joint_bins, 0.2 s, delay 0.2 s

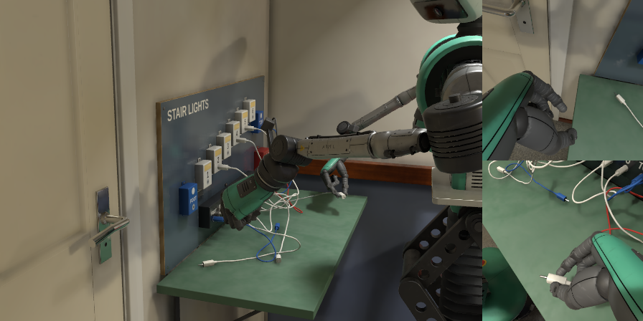R joints 41 83 -74 81 137 -57 -47, 327 -413 876, -44 38 -81, 83 51 -21, 1, tips 16 36 124, 16 59 126, 7 44 65, -10 41 58, -21 40 52. L joints -5 86 -11 124 60 -39 86, 440 270 1001, 11 -60 -80, -88 -43 21, 14, tips 15 -26 125, 15 -67 125, 7 -43 74, -10 -40 66, -21 -39 59. Torso joints 356. Base. Camera 102 1349 1389, 29 -93 -23, -95 -30 1

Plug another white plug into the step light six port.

142 121 133 124 104 110 195 2 128 131 127 128 126 126 128 128 127 128 129 127 128 129 127 126 131 129 128 128 131 130 39 128 128 128 128 128 128 128 128 128 128 128 128 128 128 128 128 128 128 128
